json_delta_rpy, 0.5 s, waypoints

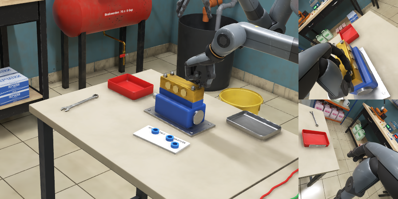R 480 -175 263, 0 0 -100, 100 0 0, 96, tips 17 -13 122, 29 106 123, 6 107 125, -18 107 121. L 479 257 146, -1 0 -100, -77 64 1, 1, tips 16 -33 107, 25 -58 109, 6 -44 69, -13 -40 61. Base. Camera 633 1745 787, 0 -90 -43, -100 -3 5

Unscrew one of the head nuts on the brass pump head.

{"right": {"position": {"x": 0.2, "y": 0.3, "z": 0.1}}, "left": {"position": {"x": -3.3, "y": 1.4, "z": 0.0}, "rotation": {"roll": -0.2, "pitch": 0.1, "yaw": 55.2}, "grip": 0.00, "thumb": {"thumb_x": 0.1, "thumb_y": 0.5, "thumb_z": -0.1}, "middle": {"middle_x": 0.0, "middle_y": 0.0, "middle_z": -0.3}, "ring": {"ring_x": -0.1, "ring_y": 0.0, "ring_z": -0.3}}}
